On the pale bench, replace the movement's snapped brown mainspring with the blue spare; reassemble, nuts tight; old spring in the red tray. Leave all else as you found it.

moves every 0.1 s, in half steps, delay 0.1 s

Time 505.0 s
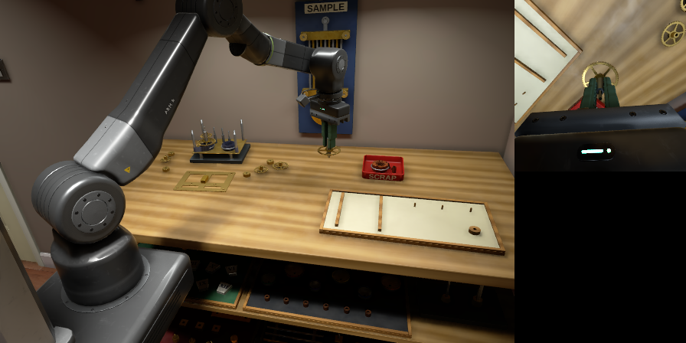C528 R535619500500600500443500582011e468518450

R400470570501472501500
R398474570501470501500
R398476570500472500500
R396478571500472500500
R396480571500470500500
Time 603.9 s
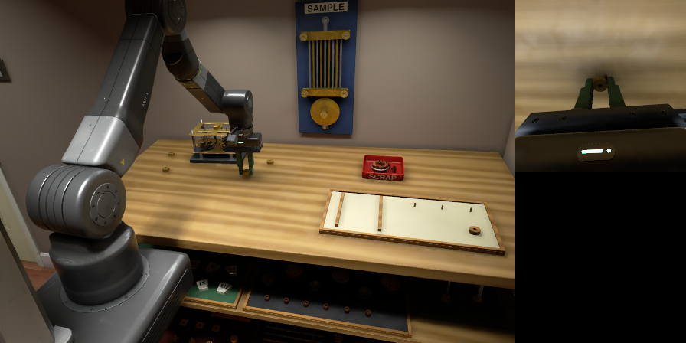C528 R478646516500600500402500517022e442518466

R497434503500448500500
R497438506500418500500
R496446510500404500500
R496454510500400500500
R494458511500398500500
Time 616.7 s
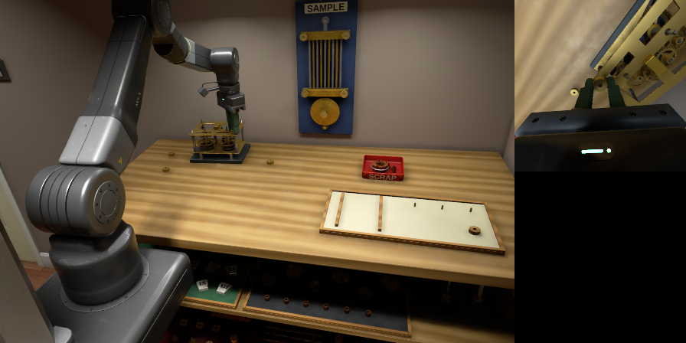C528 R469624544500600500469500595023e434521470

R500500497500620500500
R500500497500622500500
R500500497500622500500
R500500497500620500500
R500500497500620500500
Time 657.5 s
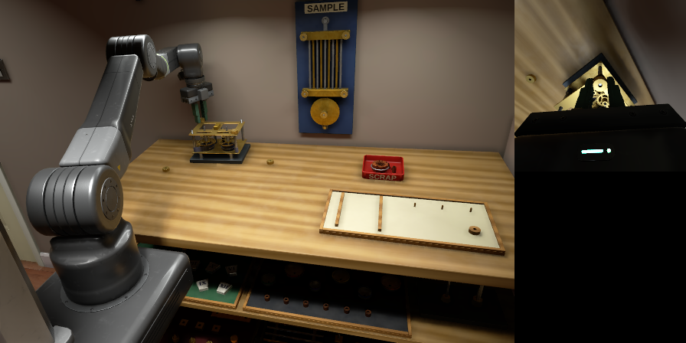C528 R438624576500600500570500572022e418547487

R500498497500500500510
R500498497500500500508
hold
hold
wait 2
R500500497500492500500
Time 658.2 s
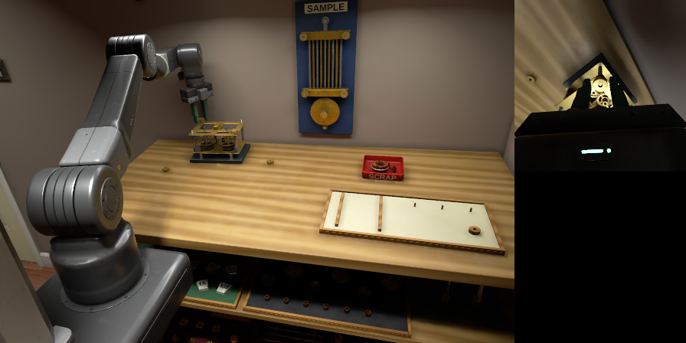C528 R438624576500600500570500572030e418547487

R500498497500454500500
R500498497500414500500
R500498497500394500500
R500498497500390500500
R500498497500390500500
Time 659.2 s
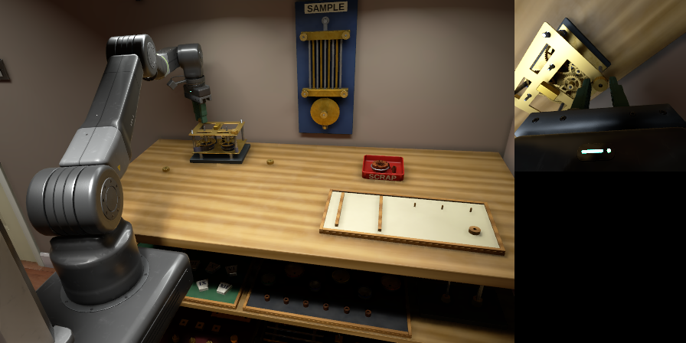C528 R438624576500600500423500564030e418546487

R500498497500390500500
R500498497500390500500
R500498497500390500500
R500498497500390500500
R500498497500390500500
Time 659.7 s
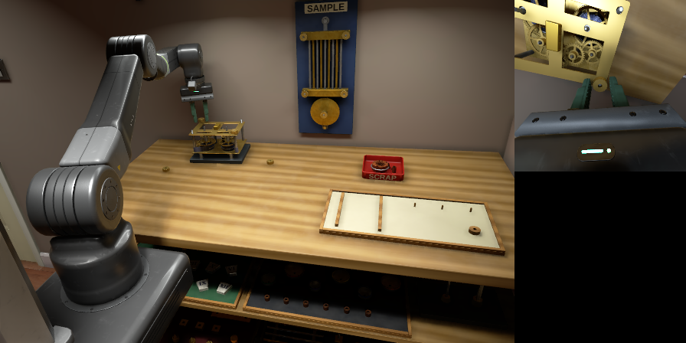C528 R437624576500600500405500468030e418547487

R501498499500392500500
R501498499500392500500
R500498497501398499500
R500498497501434499500
hold
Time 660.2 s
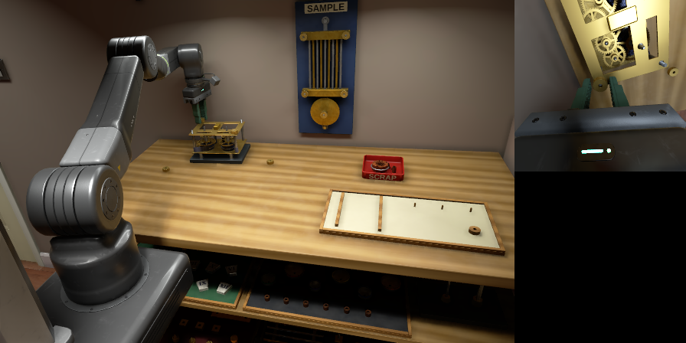C528 R437624576500600500472500404030e418547487

hold
hold
R501498496500500500470
hold
hold
R500498497
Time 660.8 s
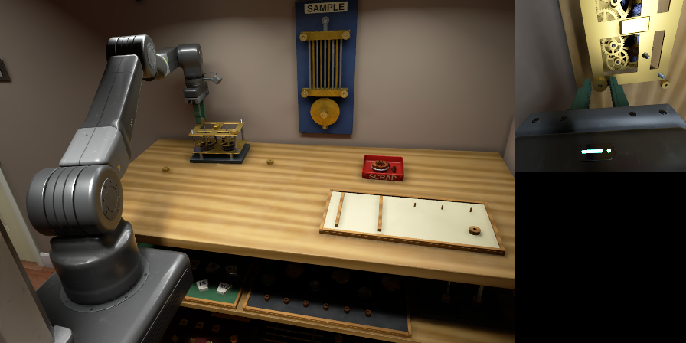C528 R438624576500600500476500403022e418547487

R500498497500508500500
R500498497500546500500
R500498497500586500500
R500498497500606500500
R500498497500608500500
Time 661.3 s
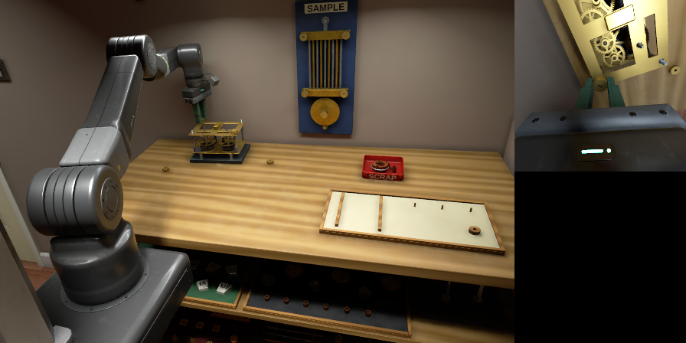C528 R438624576500600500438500422022e418547487

R500498497501610501500
R500498497501610501500
R500498497500610500500
R500498497500610500500
R500498497500610500500
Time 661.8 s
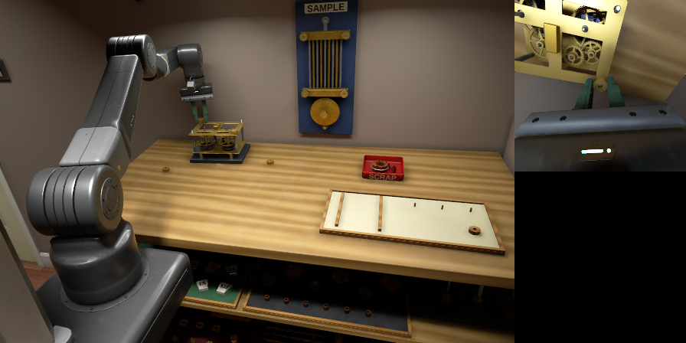C528 R438624576500600500401500512022e418547487

R500498497500610500500
R500498497500610500500
R500498497500608500500
R500498497500608500500
R500498497500610500500
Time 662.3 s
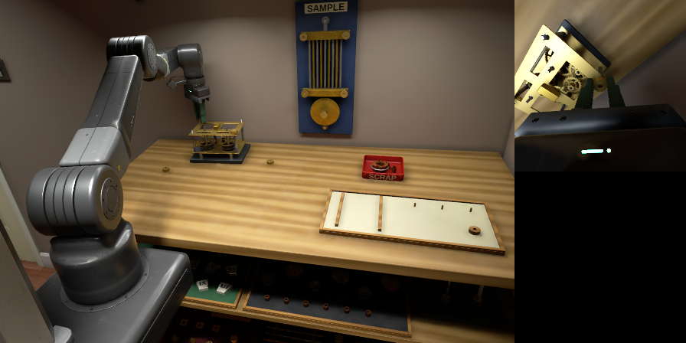C528 R438624576500600500458500591022e418547487

R500498497500610500500
R500498497500610500500
R500498497500610500500
R501498496500602500500
R501498496500564500500
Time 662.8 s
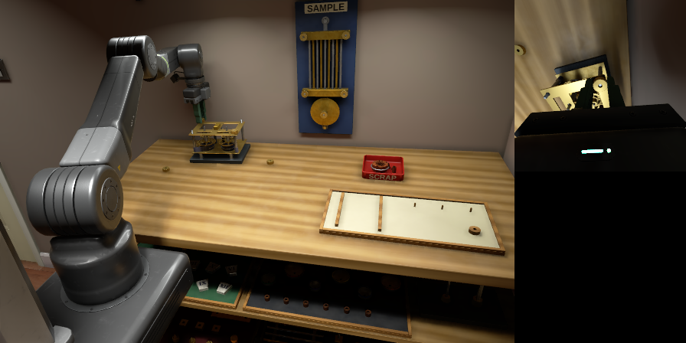C528 R438624576500600500554500584022e418547487

R501498496500524500500
hold
hold
R500498497500500500510
R500498497500500500508
hold
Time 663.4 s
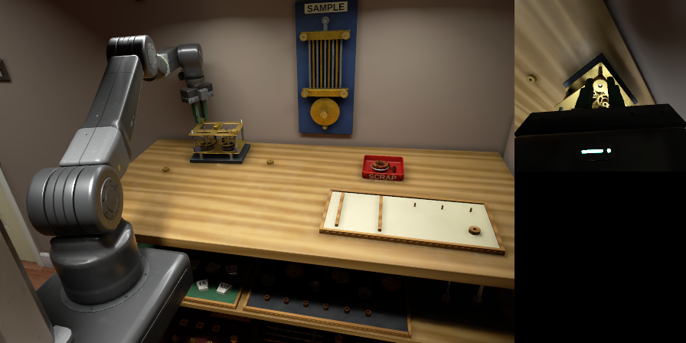C528 R438624576500600500570500572022e418547487

hold
R500498497500492500500
R500498497500454500500
R500498497500414500500
R500498497500396500500
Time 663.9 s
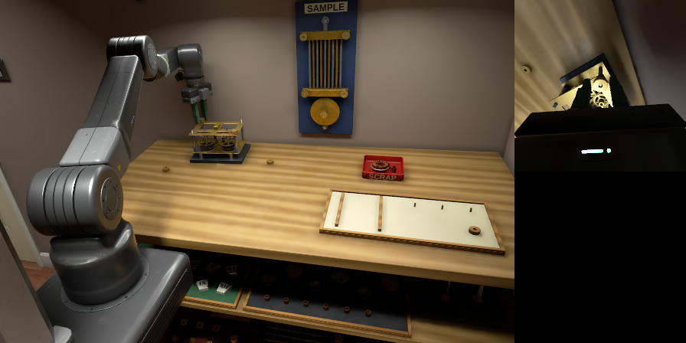C528 R437624576500600500543500590030e418547487

R501498499500392500500
R501498499500390500500
R501498496501390501500
R500498497501390501500
R500498497500390500500
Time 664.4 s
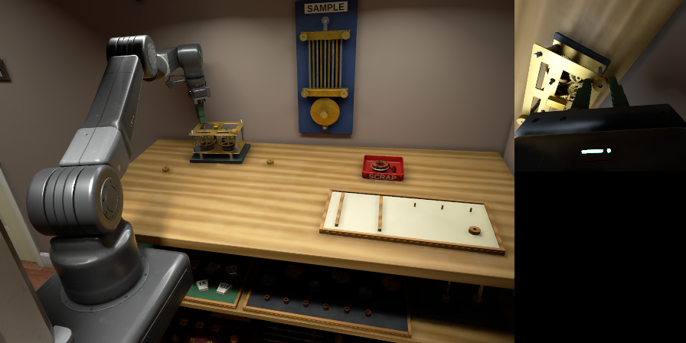C528 R438624576500600500446500584030e418547487

R500500497500390500500
R500498497500390500500
R501496496500390500500
R500498497500390500500
R501498499500392500500
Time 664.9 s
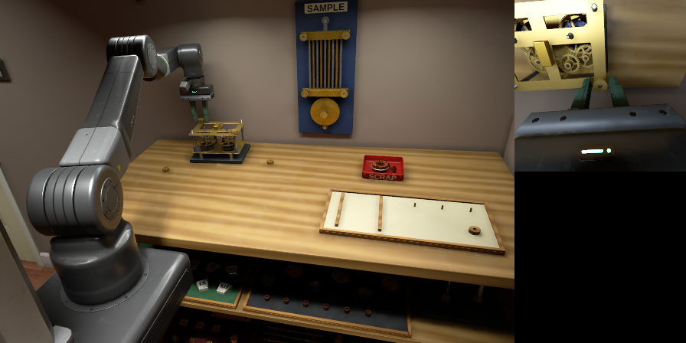C528 R438624576500600500400500498030e418547487

R500498497500392500500
R500498497500390500500
R500498497500390500500
R500498497500390500500
R501498499501398501500
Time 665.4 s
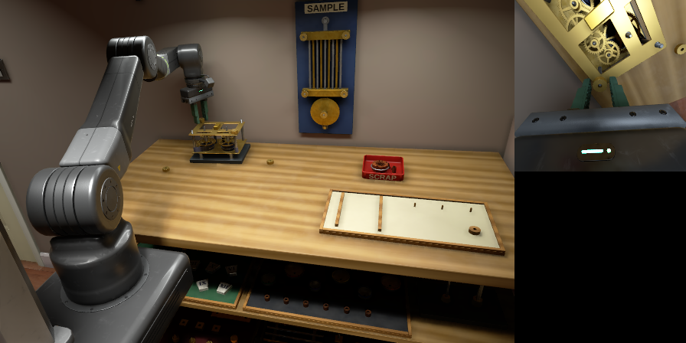C528 R437624576500600499449499414030e418547487

R501498499501436501500
R501498496501476499500
R500498497
hold
hold
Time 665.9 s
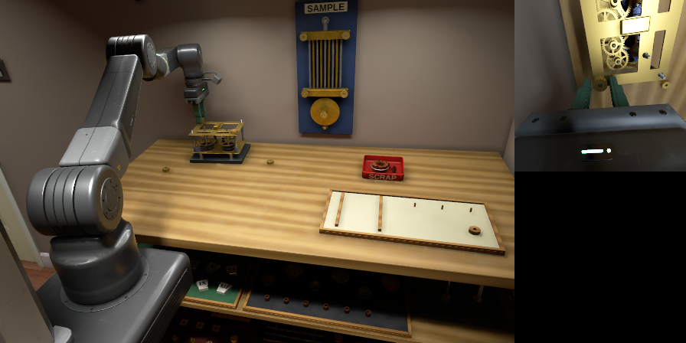C528 R438624576500600500476500403030e418547487

R500498497500500500470
hold
hold
hold
hold
hold
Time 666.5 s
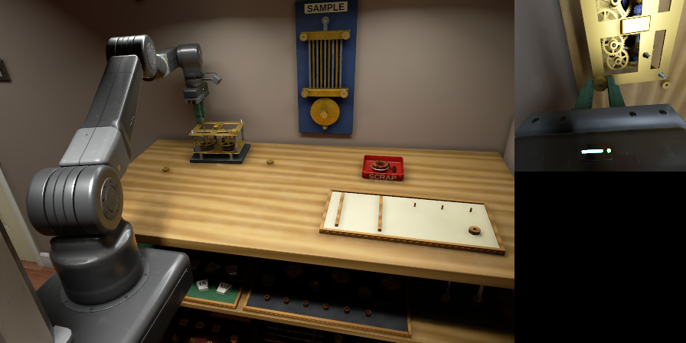C528 R437624576500600500476500403022e417547487

R501498496500508500500
R501498496500546500500
R501498496500586500500
R501498496500606500500
R501498496501610501500
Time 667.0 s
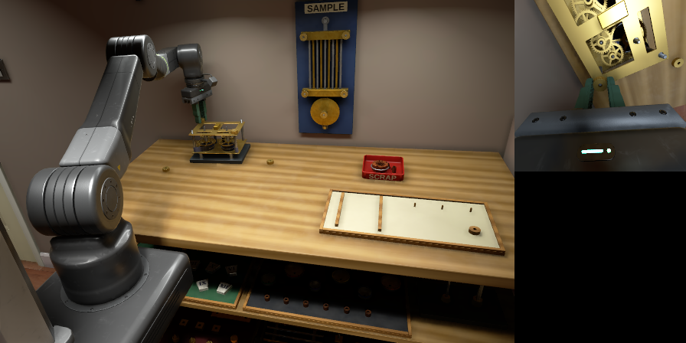C528 R437624576500600500430500428022e417547487

R501498496501610501500
R501498496500610500500
R501498496500610500500
R500498497500610500500
R500498497500610500500
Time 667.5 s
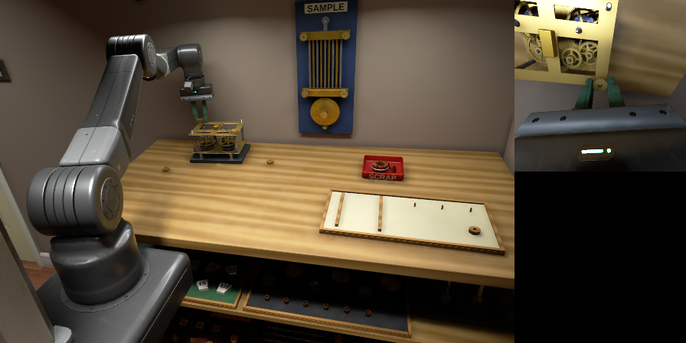C528 R438624576500600500402500522022e418547487

R500498497500610500500
R500498497500610500500
R500498497500610500500
R500498497500610500500
R500498497500608500500
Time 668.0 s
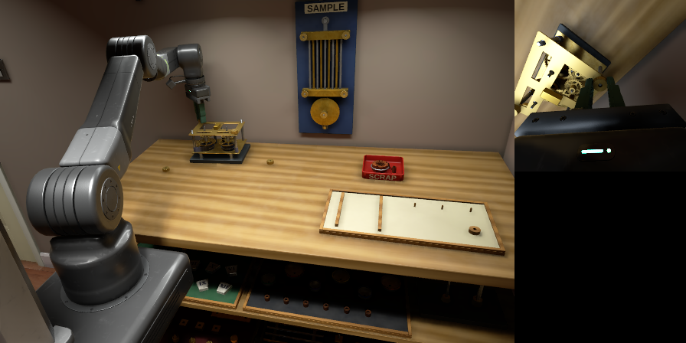C528 R438624576500600500468500595022e418547487

R500498497501608501500
R500498497501610501500
R500498497500610500500
R500498497500602500500
R500498497500564500500
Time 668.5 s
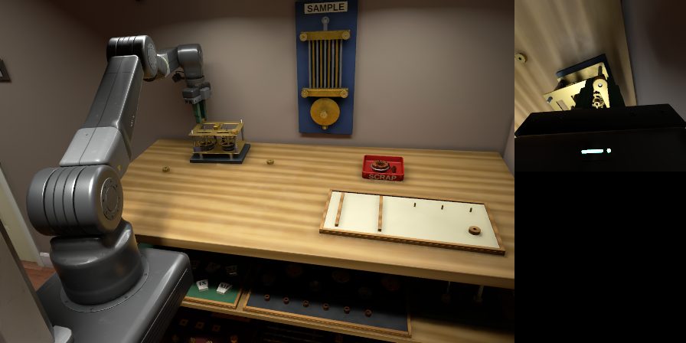C528 R438624576500600500562500579022e418547487

R500498497500524500500
hold
hold
R500498497500500500510
R500498497500500500508
hold
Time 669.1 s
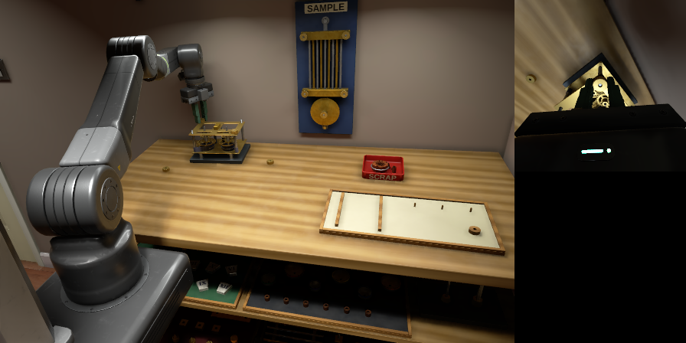C528 R438624576500600500570500572023e418547487

hold
R500498497500492500500
R500498497500454500500
R500498497500414500500
R500498497500396500500
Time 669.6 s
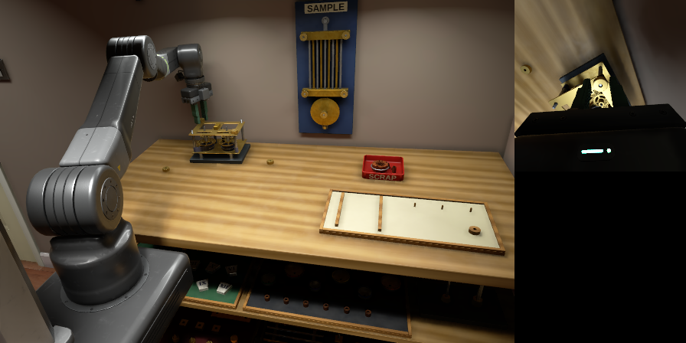C528 R437624576500600500543500590030e418547487

R500498497500392500500
R501498499500390500500
R501498499500390500500
R501500496500390500500
R501498496500390500500
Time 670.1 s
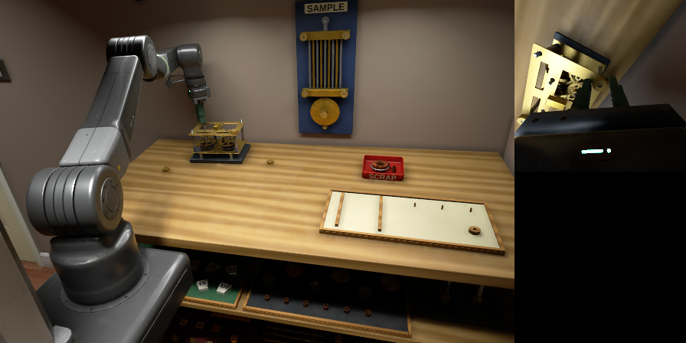C528 R438624576500600500446500584030e418547487

R500498497500390500500
R500498497500390500500
R500498497499390501500
R500498497500392500500
R500500497500392500500
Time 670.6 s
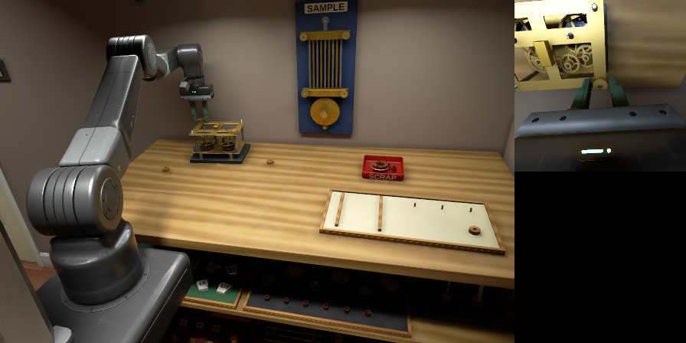C528 R438624576500600500400500498030e418547487

R500498497500390500500
R501498499500390500500
R501498499500390500500
R500498497500390500500
R500498497500398500500
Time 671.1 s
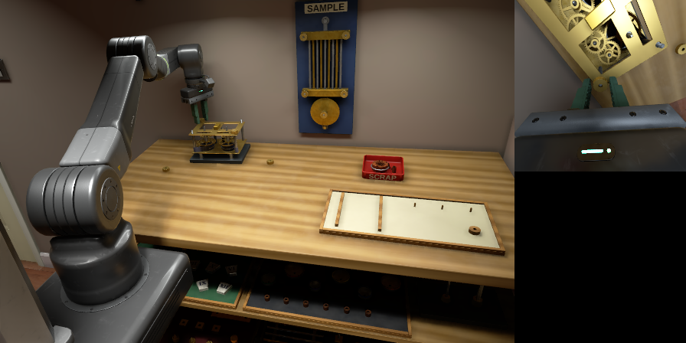C528 R438624576500600500449500414030e418547487

R500496497500436500500
R500498497500476500500
hold
hold
R500498497500500500470
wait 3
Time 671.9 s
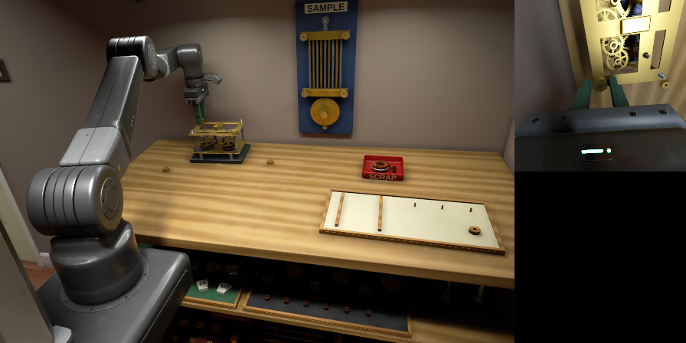C528 R437624576500600499476499403030e418547487

hold
hold
hold
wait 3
R501498496500508500500
R501498496500546500500
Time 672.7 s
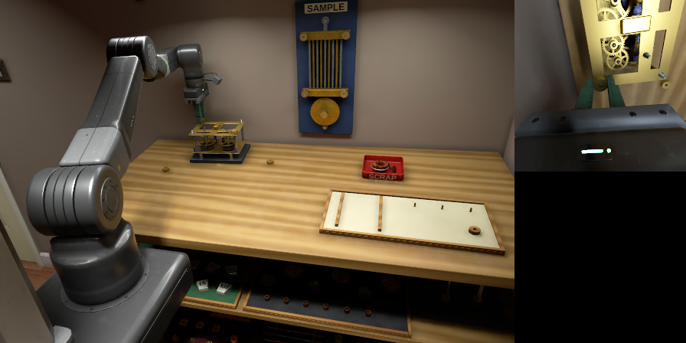C528 R437624576500600500476500403022e418547487

R501498496500586500500
R501498496500606500500
R501498496501610499500
R501498496501612499500
R501498496500610500500
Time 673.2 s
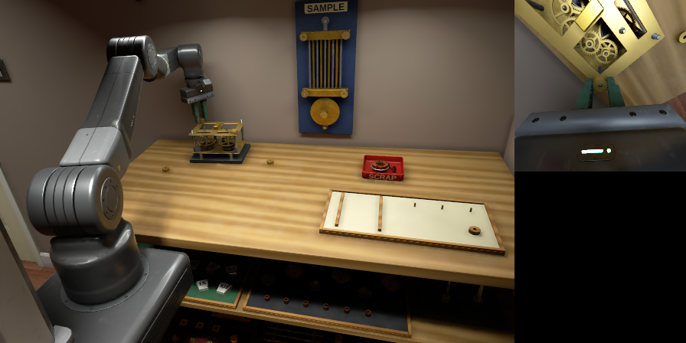C528 R438624576500600500412500452022e418547487

R501498496500610500500
R501498496500610500500
R501498496500610500500
R500498497500610500500
R500498497500610500500
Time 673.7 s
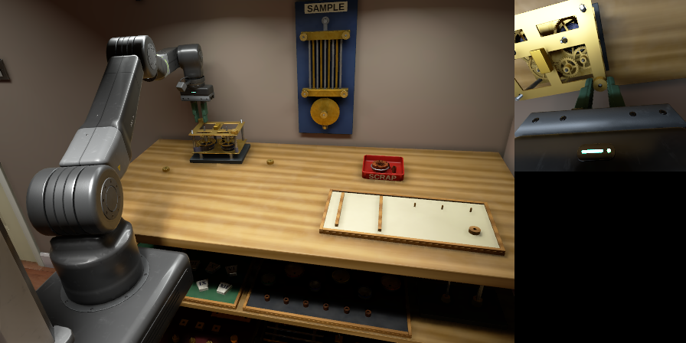C528 R438624576500600500413500550022e418547487

R500498497500610500500
R500498497500610500500
R500498497500610500500
R500498497500610500500
R500498497500610500500
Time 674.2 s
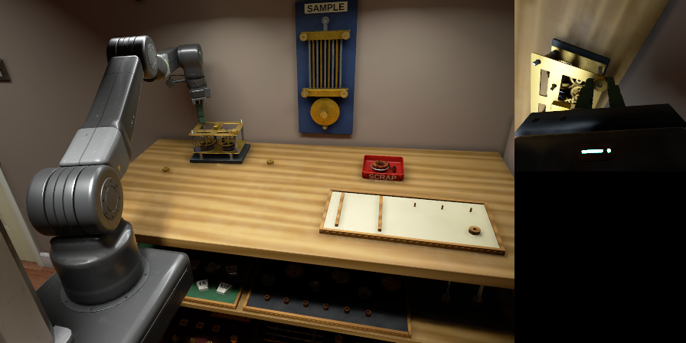C528 R438624576500600500497500600022e418547487

R500498497500610500500
R500498497500602500500
R500498497500564500500
R500498497500524500500
hold
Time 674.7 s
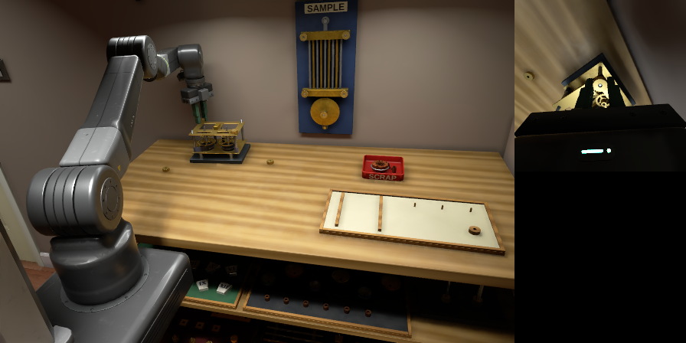C528 R438625576500600500569500572022e418547487

hold
R500498497500500500510
R500498497500500500508
hold
hold
R500498497500492500500
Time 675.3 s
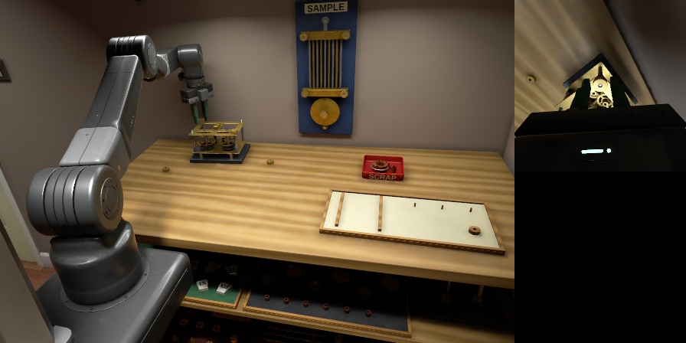C528 R438624576500600500570500572032e418547487

R500498497500454500500
R500498497500414500500
R500498497500394500500
R500498497500390500500
R500498497500390500500
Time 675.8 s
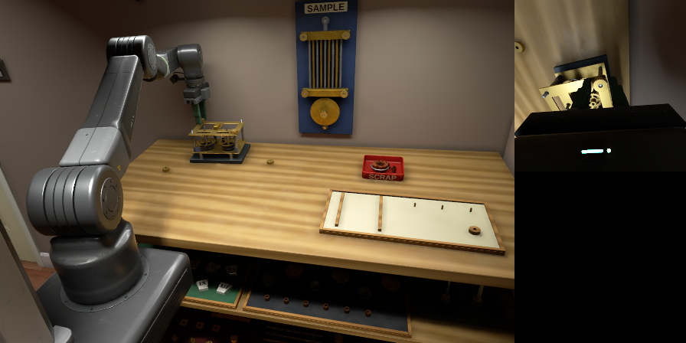C528 R437624576500600500514500599030e418547487

R501498499500392500500
R501498499500392500500
R501498496500390500500
R501498496500390500500
R500498497500390500500
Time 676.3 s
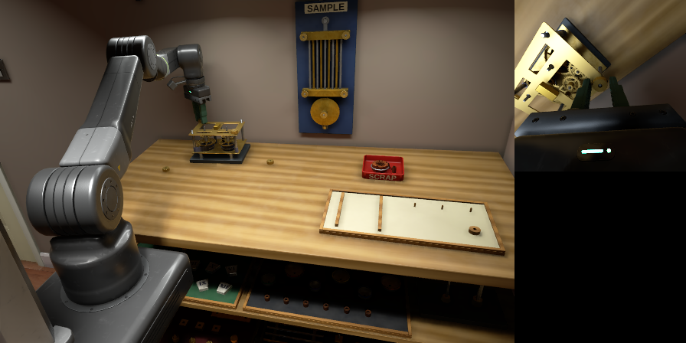C528 R438624576500600500423500564030e418547487

R500498497500390500500
R500498497500390500500
R500498497500390500500
R500498497500390500500
R500498497500390500500
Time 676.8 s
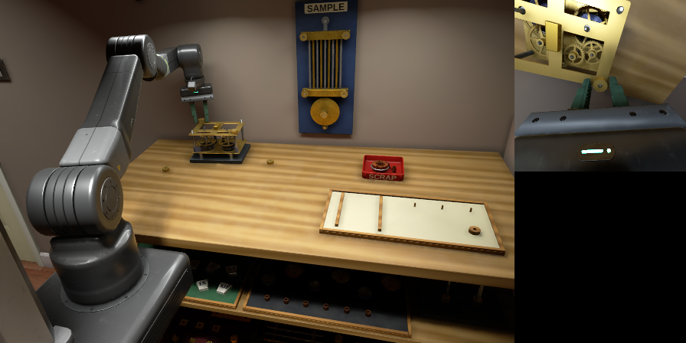C528 R438624576500600500405500468030e418547487

R501498499500392500500
R501498499500392500500
R500498497500398500500
R500498497500434500500
hold
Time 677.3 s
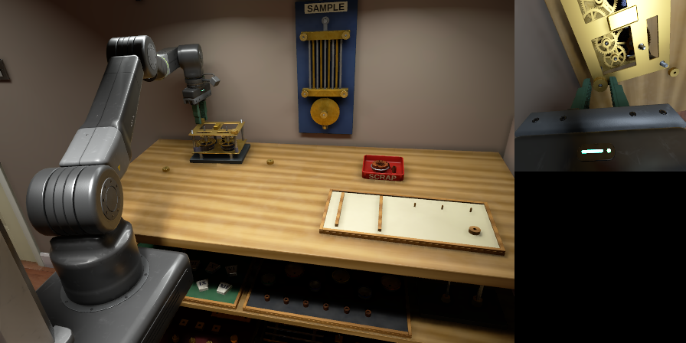C528 R438624576500600500472500404030e418547487

hold
hold
R500498497500500500470
hold
hold
hold
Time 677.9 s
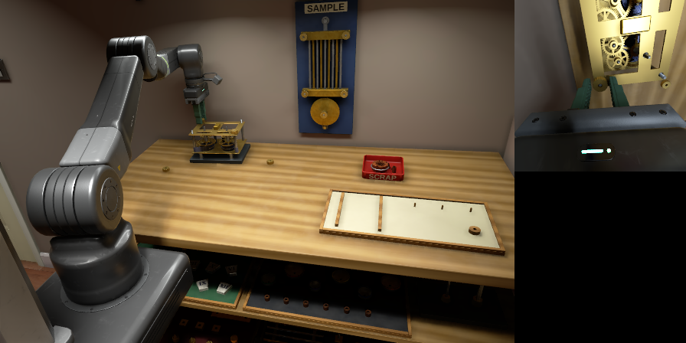C528 R437624576500600500476500403022e418547487

R500498497500508500500
R500498497500546500500
R500498497500586500500
R501498496500606500500
R501498496500608500500
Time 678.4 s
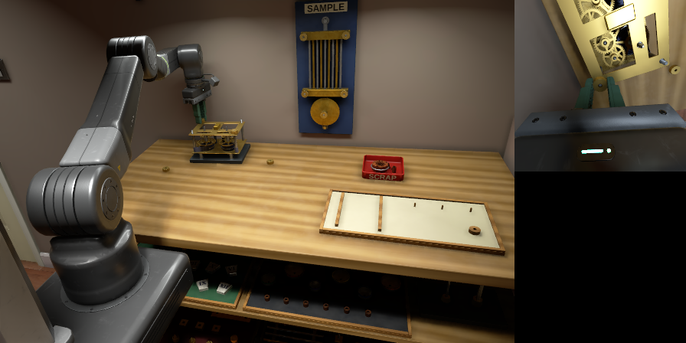C528 R438624576500600500438500422022e418547487

R501498496500610500500
R500498497500610500500
R500498497500610500500
R500498497500610500500
R500498497500610500500
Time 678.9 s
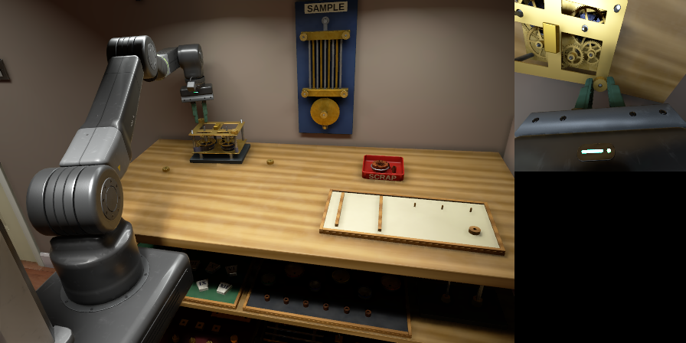C528 R438625576500600500401500512022e418547487

R500498497500610500500
R500498497500610500500
R500498497500608500500
R500498497500608500500
R500498497500610500500
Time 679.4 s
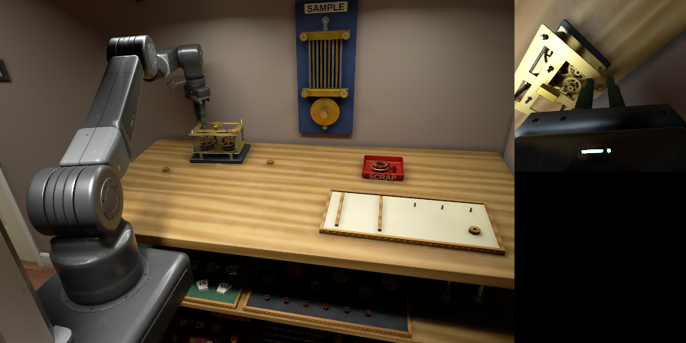C528 R438625576500600500458500591022e418547487

R500498497500610500500
R500498497500610500500
R500498497500610500500
R500498497500602500500
R500498497500564500500
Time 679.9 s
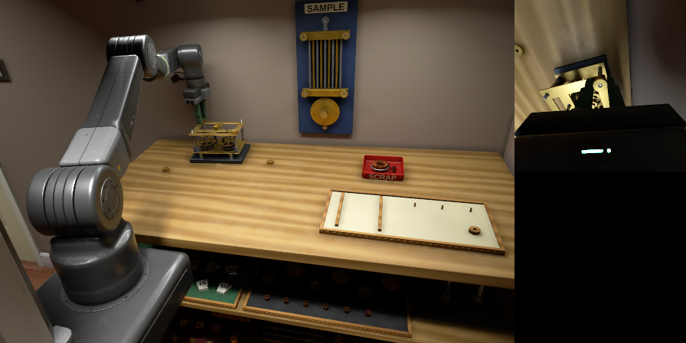C528 R438625576500600500555500584022e418547487

R500498497500524500500
hold
hold
R500498497500500500510
R500498497500500500508
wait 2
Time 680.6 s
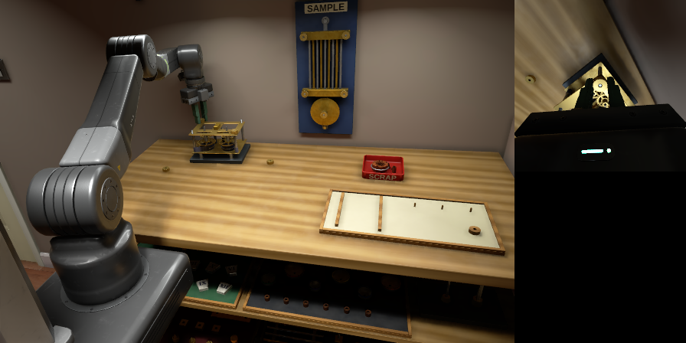C528 R438625576500600500570500572022e418547487

hold
hold
R500498497500492500500
R500498497500454500500
R500498497500414500500
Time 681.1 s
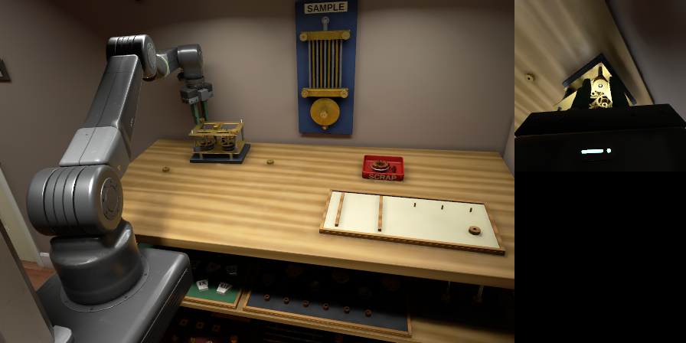C528 R437625576500600500559500581030e418547487

R500498497500396500500
R500498497500392500500
R501498499500390500500
R503498497500390500500
R501498496500390500500
